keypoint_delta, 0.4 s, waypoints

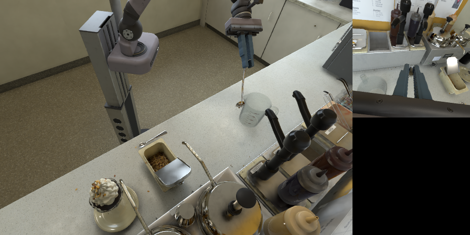R 279 445 595, 12 56 -82, -97 -11 -22, 12. Camera 806, 2 79 61, 100 -3 0

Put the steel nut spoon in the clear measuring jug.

R552509533551512536579520530
